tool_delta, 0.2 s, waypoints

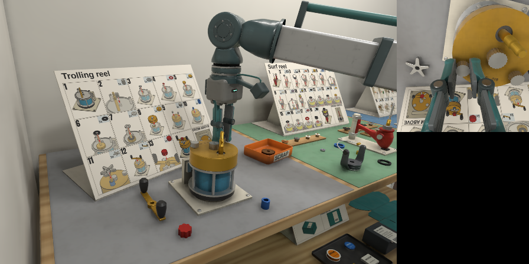R 62 205 585, 0 100 0, -71 0 -70, 16. Base. Camera 336, 1 32 95, 100 -3 0

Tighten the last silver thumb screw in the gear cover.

R500500500500500542493 B500500500
